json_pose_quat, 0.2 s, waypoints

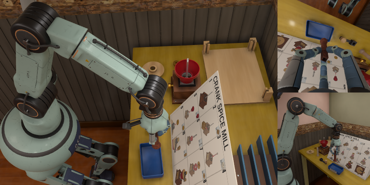R 395 -81 963, 0 1 -100, 7 100 1, 14, tips 0 -14 145, 14 8 146, -13 7 145. Base. Camera 484 -588 1925, -14 57 -81, 99 12 -8
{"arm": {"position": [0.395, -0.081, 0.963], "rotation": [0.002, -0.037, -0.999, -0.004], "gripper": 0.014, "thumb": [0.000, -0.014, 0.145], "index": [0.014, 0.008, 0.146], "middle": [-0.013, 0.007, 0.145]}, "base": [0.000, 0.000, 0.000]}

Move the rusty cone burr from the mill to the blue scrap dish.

{"arm": {"position": [0.388, -0.104, 0.944], "rotation": [0.005, -0.041, -0.999, -0.001], "gripper": 0.000, "thumb": [0.000, -0.004, 0.140], "index": [0.000, 0.000, 0.138], "middle": [0.001, -0.001, 0.137]}}
